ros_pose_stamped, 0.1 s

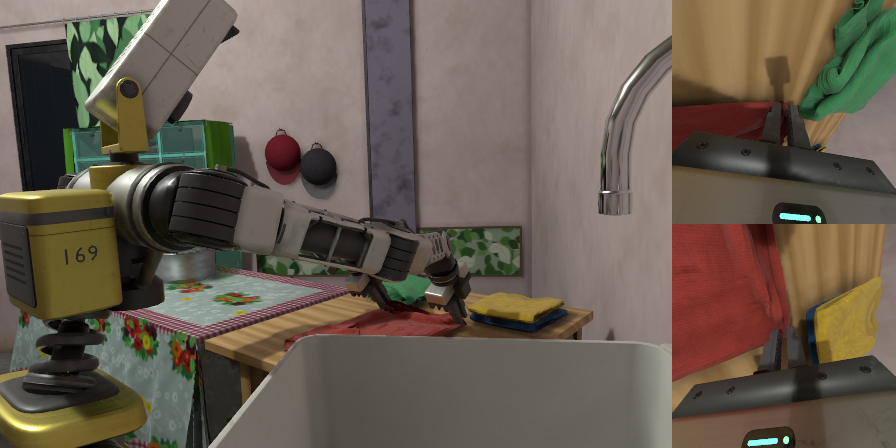R 705 -166 32, 53 5 -85, 85 0 53, 10. L 703 56 30, 56 -9 -83, 83 1 56, 10. Base. Camera -324 -832 400, 69 71 -12, 71 -70 -5
right_pose: {position: {x: 0.7046, y: -0.1656, z: 0.0322}, orientation: {x: 0.673, y: 0.687, z: 0.212, w: 0.175}}
right_gripper: {position: 0.0098}
left_pose: {position: {x: 0.7033, y: 0.0560, z: 0.0296}, orientation: {x: 0.681, y: 0.670, z: 0.175, w: 0.239}}
left_gripper: {position: 0.0102}
base: {forward: 0.0000, left: 0.0000, turn_left: 0.000}

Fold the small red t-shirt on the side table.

right_pose: {position: {x: 0.7056, y: -0.1659, z: 0.0312}, orientation: {x: 0.673, y: 0.686, z: 0.215, w: 0.173}}
right_gripper: {position: 0.0158}
left_pose: {position: {x: 0.7041, y: 0.0558, z: 0.0285}, orientation: {x: 0.684, y: 0.665, z: 0.179, w: 0.241}}
left_gripper: {position: 0.0152}
